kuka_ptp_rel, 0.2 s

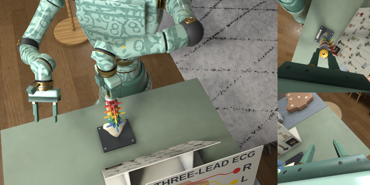R joints 48 28 -38 106 58 -103 -114, 595 -171 221, 64 10 -76, 15 -99 0, 61. L joints 113 20 -100 92 136 -103 56, 490 69 314, 1 2 -100, 72 70 2, 27. Torso joints 325. Base. Camera 1144 300 1218, -59 -11 -80, -19 98 0

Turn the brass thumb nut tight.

R: PTP_REL {A1 -0.04, A2 0.07, A3 0.04, A4 0.06, A5 0.03, A6 0.03, A7 -0.01}
L: PTP_REL {A1 -3.56, A2 0.17, A3 4.80, A4 -0.03, A5 -0.76, A6 -5.11, A7 -20.30}
L: GRIP(1.4)
